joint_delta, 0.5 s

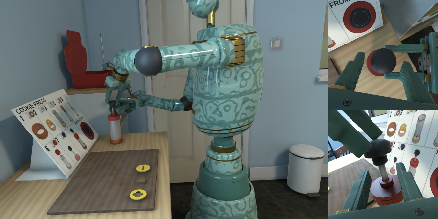R joints 15 7 -14 102 -117 51 -73, 525 -24 166, 56 83 -3, 83 -56 -1, 40. L joints 94 25 -90 102 -131 74 15, 529 -1 219, 37 -38 -85, -71 -71 0, 56. Torso joints 351. Base. Camera 373 1099 431, -7 -97 -25, -99 9 -5

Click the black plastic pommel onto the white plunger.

R428566559594546538496500 L578544538559563571477500 T501 B500500500
